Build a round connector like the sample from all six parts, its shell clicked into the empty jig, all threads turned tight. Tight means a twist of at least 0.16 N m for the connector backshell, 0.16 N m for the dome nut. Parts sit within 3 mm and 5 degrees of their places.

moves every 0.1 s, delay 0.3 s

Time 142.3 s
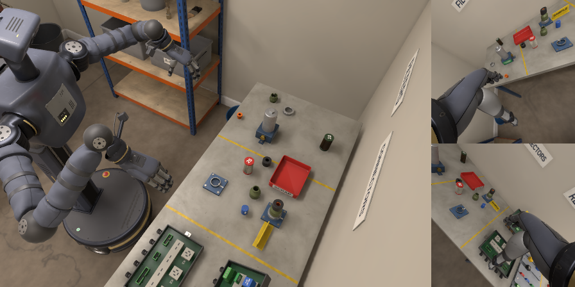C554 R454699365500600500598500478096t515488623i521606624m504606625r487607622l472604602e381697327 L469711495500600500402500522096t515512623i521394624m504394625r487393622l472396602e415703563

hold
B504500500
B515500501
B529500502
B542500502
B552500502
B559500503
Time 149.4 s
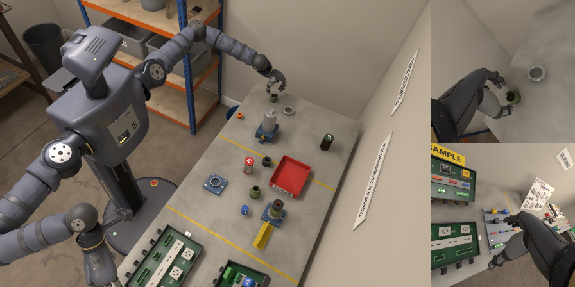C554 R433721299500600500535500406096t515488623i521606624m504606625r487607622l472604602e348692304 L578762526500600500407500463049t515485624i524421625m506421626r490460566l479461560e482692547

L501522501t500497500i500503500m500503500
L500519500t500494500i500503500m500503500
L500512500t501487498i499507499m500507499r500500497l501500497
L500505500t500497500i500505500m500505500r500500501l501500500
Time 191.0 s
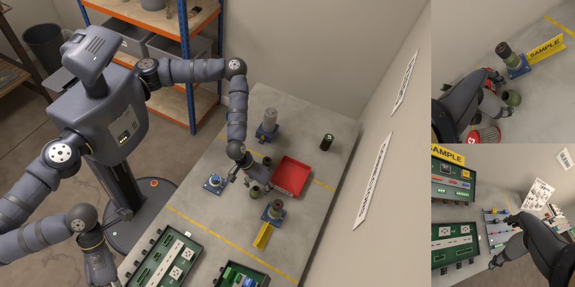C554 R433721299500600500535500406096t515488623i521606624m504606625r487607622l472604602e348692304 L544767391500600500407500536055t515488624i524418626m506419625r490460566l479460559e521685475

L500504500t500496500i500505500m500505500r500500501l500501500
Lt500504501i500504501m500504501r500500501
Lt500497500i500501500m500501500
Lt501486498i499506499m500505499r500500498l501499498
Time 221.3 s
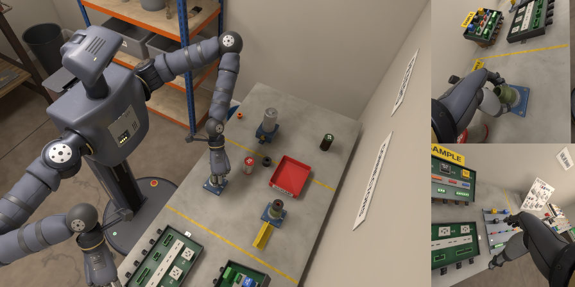C554 R433721299500600500535500406096t515488623i521606624m504606625r487607622l472604602e348692304 L503764403500600500487500599037t516480624i524427625m506428625r490459557l478459551e516665487

L500500501500512500500
L500500500500512500500e505516511
L499500500500512500500
L499500500500512500500
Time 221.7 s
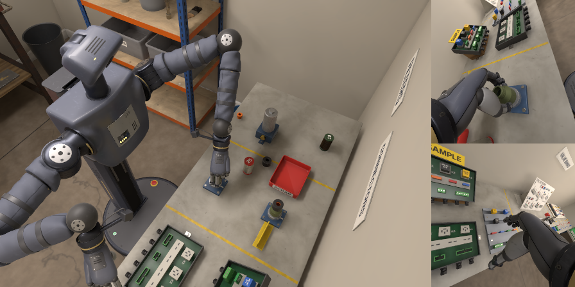C554 R433721299500600500535500406096t515488623i521606624m504606625r487607622l472604602e348692304 L503764403500600500511500599037t516480624i523427625m506428625r490457556l478458551e515662485

L500500501500512500500e505531517
L500500500500511500500
L499500500500512500500t499479495e503525509
L499500500500521500500e504536505
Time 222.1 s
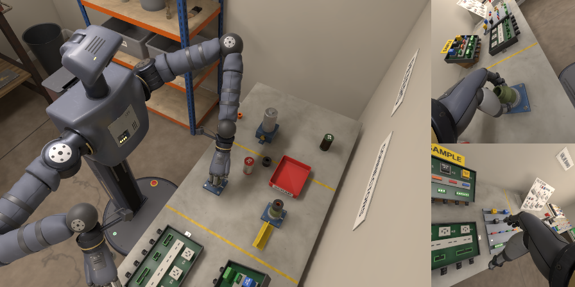C554 R434721299500600500535500406096t515488623i521606624m504606625r487607622l472604602e348692304 L503764403500600500527500596037t516480624i523427625m506428625r490457556l478458551e517671491

Re500501500 L500500501500534500500e505541497
L500501501500544500500
L500501500500551500500
L500500500500556500500e506510454
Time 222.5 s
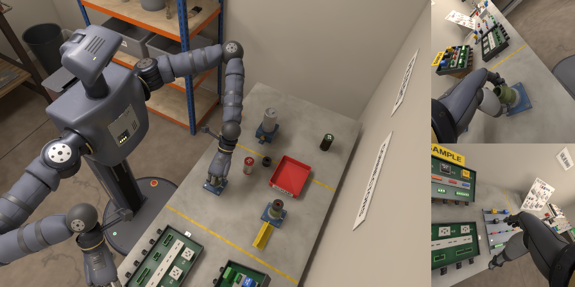C554 R433721299500600500535500406096t515488623i521606624m504606625r487607622l472604602e348691304 L503764403500600500548500588037t515480624i523428625m506428625r490457556l478458551e519684495

L500500500500558500500
L500500500500559499500e500502447
L500500500500559499500
L499500500501554499500t501485497i499508498m501507498e495491452
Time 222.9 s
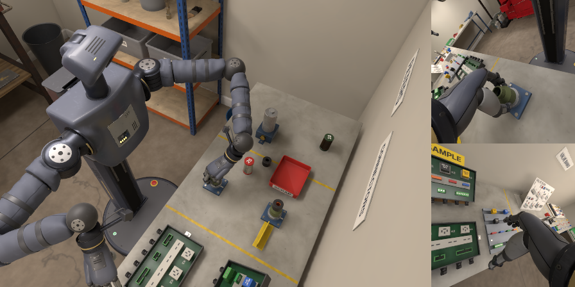C554 R433721299500600500535500406096t515488623i521606624m504606625r487607622l472604602e348692304 L503764403499600500594501535037t514480624i523428625m506427625r490457556l478458551e521694483

L499500500501534499500t500496500i500502500m500502500
L500500500t500501500i500499500m500499500
L500500500500499499500t499502500i500497500m499497500
L500500501500489499500t499502500i500496500m500496500
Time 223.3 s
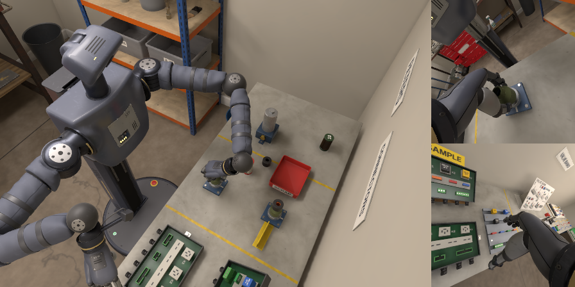C554 R434722299500600500535500406096t515488623i521606624m504606625r487607622l472604602e348692304 L503764403499600499589501454037t514480624i523428625m506428625r490457556l478458551e520694462

L500500501500470499500t499503500i500495500m500495500e504500523
L501500500500453500500t500504500i500496500r500501502l500501501e505499537
L501500501500445500500t501502500r500502506l501502505
L501500502500444500500r500502505l500502504e501497550
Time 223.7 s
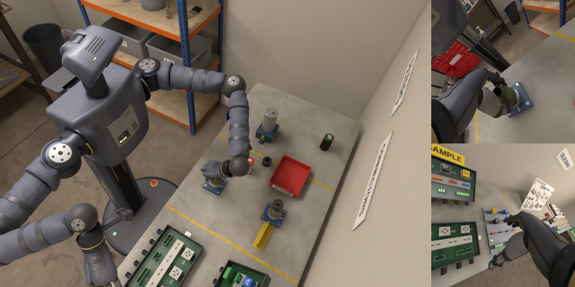C554 R433721299500600500535500406096t515488623i521606624m504606625r487607622l472604602e348692304 L503764403500600500587500450043t514483625i524425625m506425625r490457556l478458551e520694461

L500500501500444500500r500503505l501502506
L500500500500445500500r500501505e495487546
L500500500499449500500l501500504
L501499500499453499500r500499503l500500502e493476528
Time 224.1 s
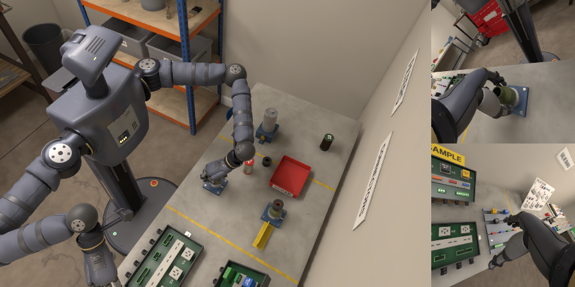C554 R434721299500600500535500406096t515488623i521606624m504606625r487607622l472604602e348692304 L503764403500600500598500522050t515486625i524421626m506421625r490459560l478460555e522693479

L500499500499461500500
L499499500499471500500e496472502
L499500500500478500500
L500500500500480500500
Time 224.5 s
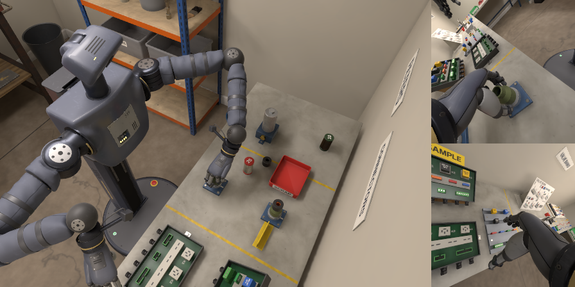C554 R433721299500600500535500406096t515488623i521606624m504606625r487607622l472604602e348692304 L503765403500600500556499583050t515486625i524421626m506421625r490460565l479461559e519686494

L500500500500480500500e497484495
L499499500500479501500
L499500501501475501500
L501500501500471500500
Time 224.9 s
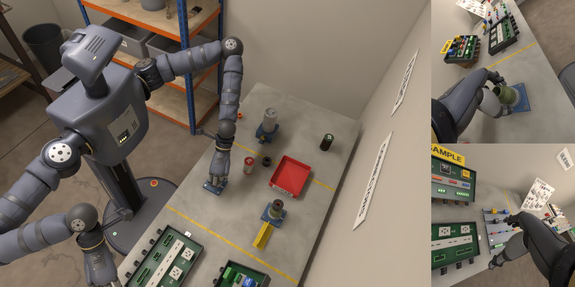C554 R433721299500600500535500406096t515488623i521606624m504606625r487607622l472604602e348692304 L503765403500600500522500597050t515486625i524421626m506421625r490460566l479461559e518675493

L502500500500469499500
L501500499500465499500
L500500499500455500500e506523481
L500500499499447500500
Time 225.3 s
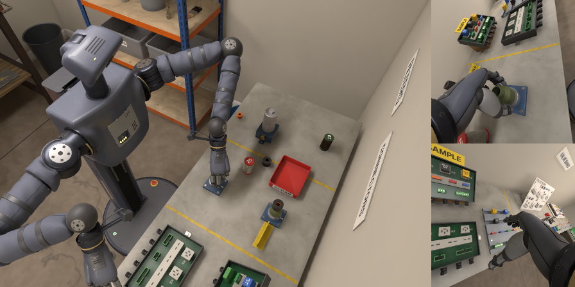C554 R433721299500600500535500406096t515488623i521606624m504606625r487607622l472604602e348692304 L503764403499600501487499599050t515486625i524421626m506421625r490460566l479461559e518680497

L500499499499445499500e507517450
L500500499500444499500
L499500499501444500500e501517441
L499501500501444501500e497509444
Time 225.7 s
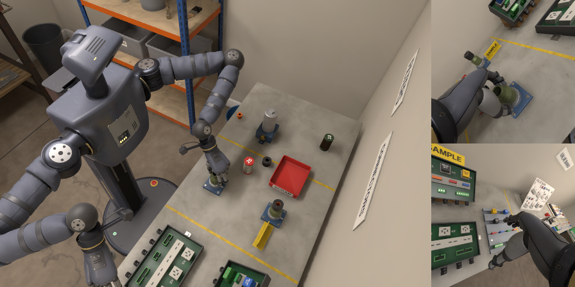C554 R433721299500600500535500406096t515488623i521606624m504606625r487607622l472604602e348692304 L503764403499600500431500572050t515486625i524421626m506421625r490460566l479461559e520691491

L499501500501445500500e494489444
Re500500500 L499500500502452500500e492478452
L499499500502466500500e493478468
L500499500501481500500t500495500i500505500m501505500e496484484
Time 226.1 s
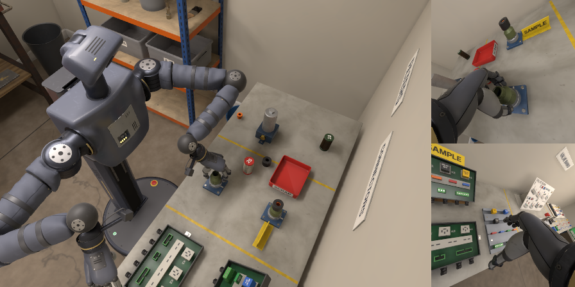C554 R433721299500600500535500406096t515488623i521606624m504606625r487607622l472604602e348692304 L503764403500600499400500499050t515486625i524421626m506421625r490460566l479461559e521697468

L500500501500491500500e497488491
Lt500495500i500505500m500505500
Lt500495500i500505500m500506500
L500500500t500500499i500506500m500501500
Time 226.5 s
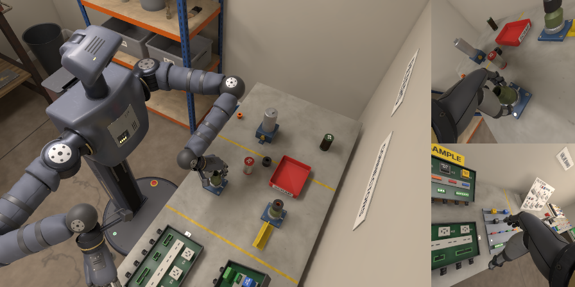C554 R433721299500600500535500406096t515488623i521606624m504606625r487607622l472604602e348692304 L503764403501600500414500449048t515485625i524422626m506422625r490460566l479461559e518689454

Lt500494499i500503499m500503499
Lt501485497i499506498m500507497r500500497l501499498
L500500500500510500500t502477495i499510498m500510497
L500500500500532500500l501500497e503487515
L500500500500551500500t501478495i499511498m500511497r500500497l500500498
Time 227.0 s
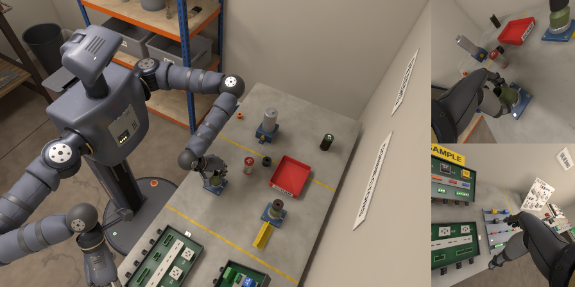C554 R434721299500600500535500406096t515488623i521606624m504606625r487607622l472604602e348692304 L503764403500600500416500446040t515482624i524427626m506427626r490460566l479461559e518687453

L500500500500558500500l500500498e505479538
L501500500500558500500r500500497l500500498
L500500500500558500500e501484552
L500500500500558500500t502478495r500500497l500499498
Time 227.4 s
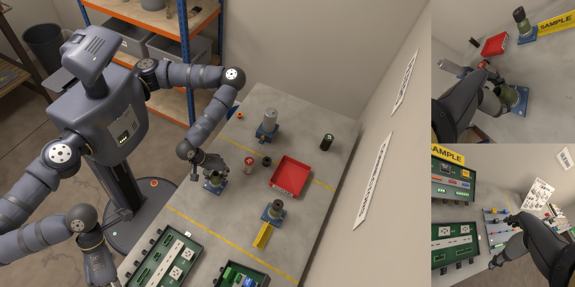C554 R433721299500600500535500406096t515488623i521606624m504606625r487607622l472604602e348692304 L503764403500600500400500496037t515480624i524427625m506427625r490460562l479460556e519683459

L500500500500558500500e494483549
L500500500500551500500r500499497l500499498
L500500500499537500500
L500500500500525501500l500499498
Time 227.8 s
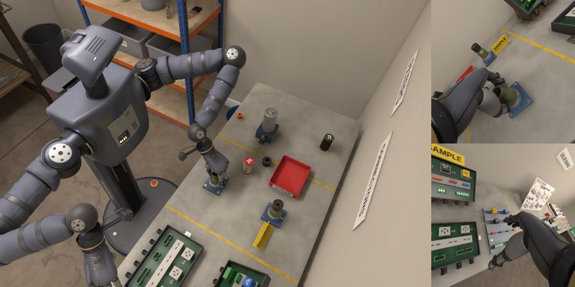C554 R433721299500600500535500406096t515488623i521606624m504606625r487607622l472604602e348692304 L503764403500600500432500573037t515480624i524428625m507427625r490460559l479460554e520676480

L500500500500521501500r499499499e494478492
L500500500500521500500
L500500501500520500500e495484490
L500500501501517501500r500498499e498495496
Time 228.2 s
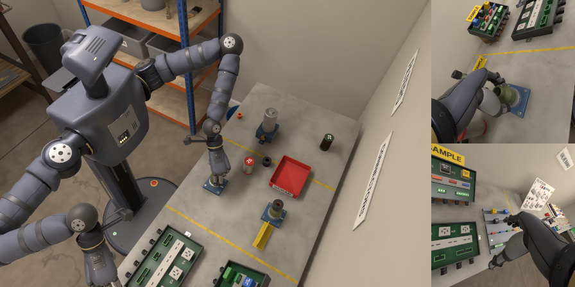C554 R433721299500600500535500406096t515488623i521606624m504606625r487607622l472604602e348692304 L503764403500600500477500597037t515480624i524428625m507427625r491459557l478459552e517669488

L500500501500514501500e500500499
L500500501500512500500e501501500
L500500501500511499500e501504501
L499500500500511499500
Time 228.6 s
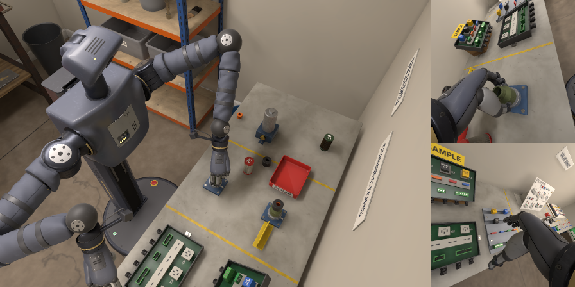C554 R433722299500600500535500406096t515488623i521606624m504606625r487607622l472604602e348692304 L503764403499600500504500600037t515480624i524428625m507427625r490457556l478458551e515662485

L499500500500512500500e506525517
L499500500500512501500
L500500500500512500500e506532518
L499500500500512500500
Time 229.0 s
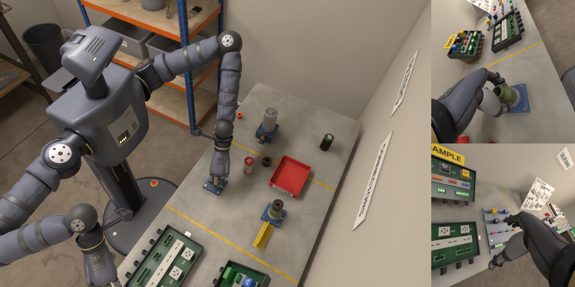C554 R433722299500600500535500406096t515488623i521606624m504606625r487607622l472604602e348692304 L503764403500600500520500598037t516480624i524428625m507427625r490457556l478458551e516664486

L499500501500511500500e503524510
L499500500500518500500e503532507
L500500501500532500500
L500500501500542500500
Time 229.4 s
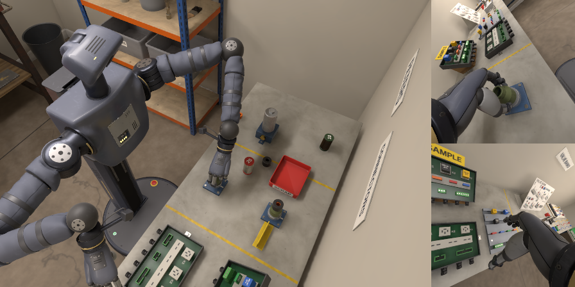C554 R434721299500600500535500406096t515488623i521606624m504606625r487607622l472604602e348692304 L503764403500600500537500593037t515480624i524428625m507427625r490457556l478458551e518677493

L500501500500550500500
L500500500500555500500e506513457
L499500501500558500500
L499500500500559500500e501502446
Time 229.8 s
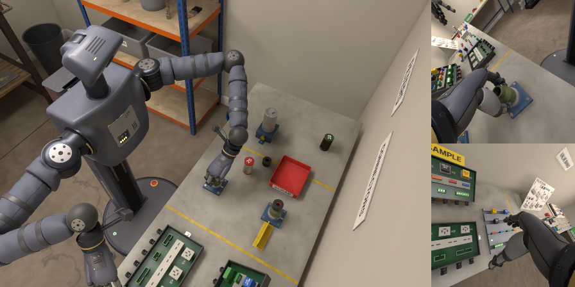C554 R433721299500600500535500406096t515488623i521606624m504606625r487607622l472604602e348692304 L503764403500600500576500565037t515479624i524427625m507427625r490457556l478458551e520690492

L499500501501559500500
L499500501501556499500t501483496i498509498m500509497e495494453
L500500501501538499500t500493499i499503499m500503499
L500500501501516500500t500501500i500499500m500499500
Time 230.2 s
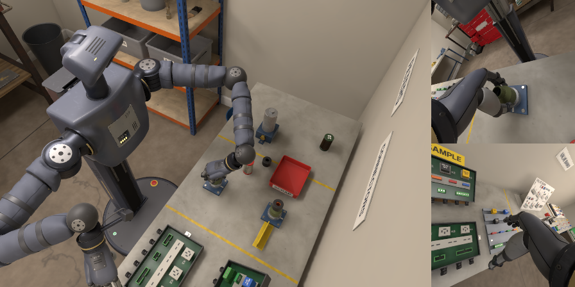C554 R434722299500600500535500406096t515488623i521606624m504606625r487607622l472604602e348692304 L503765403499600499599500486037t515480624i524427625m507427625r490457556l478458551e522694473

L500500501500501500500t499502500i500498500m500498500e500498499
L500500501500491499500t499503500i500497500m500496500e500495505
L500500501500474499500t499503500i500496500m500495500
L500500500500456500500t500504500i500496500m500495500r500501502l500500502
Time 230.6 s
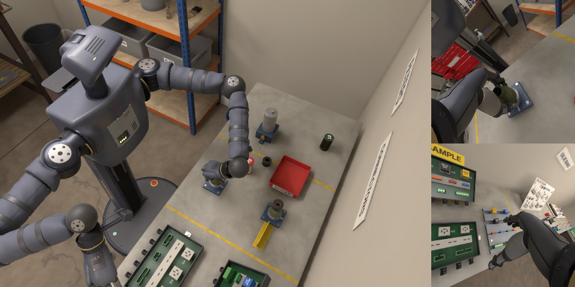C554 R433721299500600500535500406096t515488623i521606624m504606625r487607622l472604602e348692304 L503765403499600500583501444040t516482625i524426625m506427625r490457556l478458551e520693459

L501500501500446500500t500502500m500497500r500502506l500501503e505501546
L501500502500444500500m500499500r500502504l501503505e501494548
L501499501499444500500r500501507l501502505
L500500500499445500500r500501505l500500503e496491546
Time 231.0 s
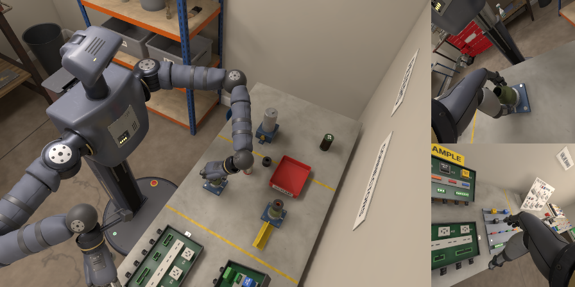C554 R433722299500600500535500406096t515488623i521606624m504606625r487607622l472604602e348692304 L503765403500600500599500487049t515485625i524422625m507421625r490457557l478458552e521693467

Re501502500 L500500500500448500500r500501505l500500503
L500499500500452500500r500500502e493477529
Re501502500 L499499500499460500500r500500501
L499499500499473500500l501500501
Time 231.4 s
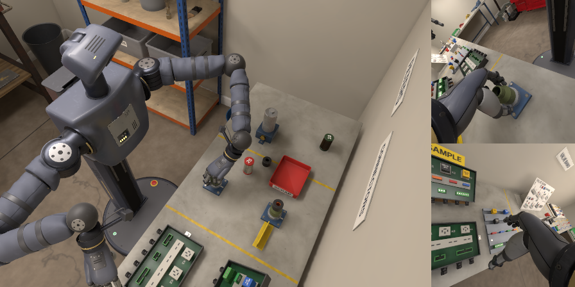C554 R434721299500600500535500406096t515488623i521606624m504606625r487607622l472604602e347691304 L503765403500600501578500563050t515486625i524421625m507421625r490459564l478460557e521690487

L499499499499482500500
L500501500500485500500
L501500500500485500500e496470486
L501500500500485500500e495468483
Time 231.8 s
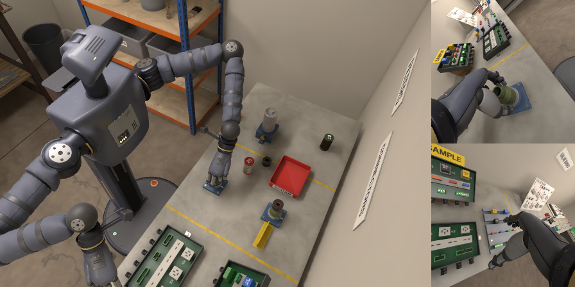C554 R433721299500600500535500406096t515488623i521606624m504606625r487607622l472604602e348692304 L503765403500600500537500593050t515486625i524421625m507421625r490460566l479461559e519680494

L499499500500485500500e496480489
L498500500501484500500
L498501500501477500500e505538524
L501501501500468500500
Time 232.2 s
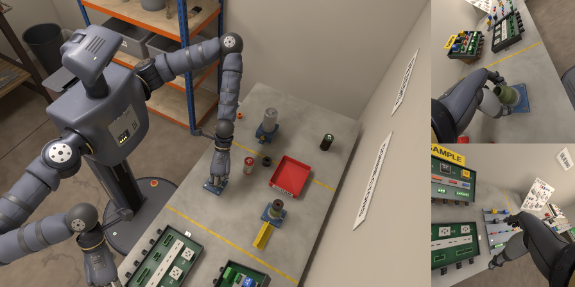C554 R433722299500600500535500406096t515488623i521606624m504606625r487607622l472604602e348692304 L503765403500600500516500599050t515486625i524421625m507421625r490460566l479461559e517669490

L504499502499463499500
L502498500499456499500
L500499498500449500500e508523475
L500500497500445500500
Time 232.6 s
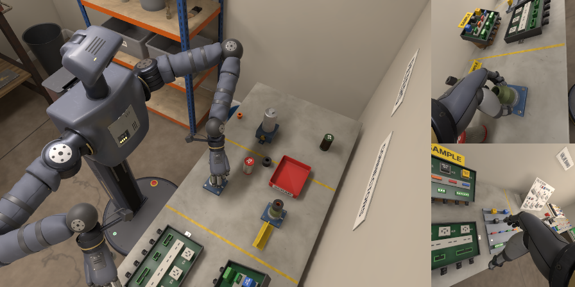C554 R434721299500600500535500406096t515488623i521606624m504606625r487607622l472604602e348692304 L503765403500600501478499598050t515486625i524421625m507421625r490460566l479461559e518680496

L500500498500444499500e508515446
L499501500500444500500
L499501500501444500500e499516443
L498501500502444500500e496501443
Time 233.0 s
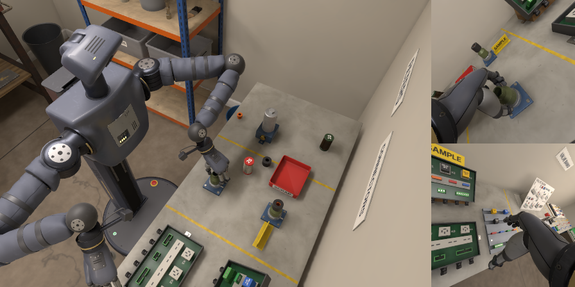C554 R433721299500600500535500406096t515488623i521606624m504606625r487607622l472604602e348692304 L503764403499600499418500557050t515486625i524421625m507421625r490460566l479461559e521691488

Re499500500 L499500500502446500500e492481446
L499500500501459500500e491476459
L500500500501474500500t500496500i500503500m500504500e494481476
L500500501501487500500t500495500i500505500m500505500
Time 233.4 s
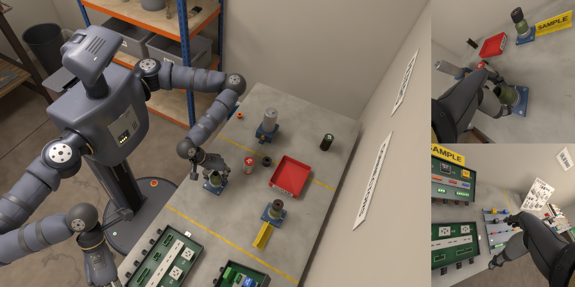C554 R434721299500600500535500406096t515488623i521606624m504606625r487607622l472604602e348692304 L503765403500600499402500479050t515486625i524421625m507421625r490460566l479461559e521696465

L500499501500494500500t500495500m500505500
L500501501t500495500i500505500m500505500
Lt500500499i500505500m500505500
Lt500497500i499501500m500502500
